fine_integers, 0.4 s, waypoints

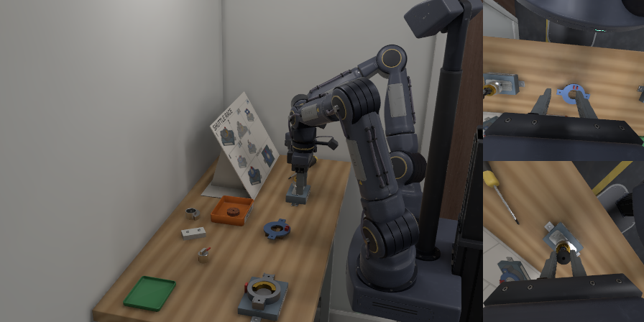R 403 -247 959, -1 0 -100, -84 55 1, 25. L 344 -36 999, 0 0 -100, -8 100 0, 48. Base. Camera -4 1431 1737, 32 -86 -40, -94 -34 0
40326,-24689,95907,14923,-27581,-65,2504,34424,-3570,99914,1219,-31376,4,4789,0,0,0

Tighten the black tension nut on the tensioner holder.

40629,-24524,95947,1881,-31347,0,1699,34454,-3573,99915,1217,-31376,-8,4789,11,9,4
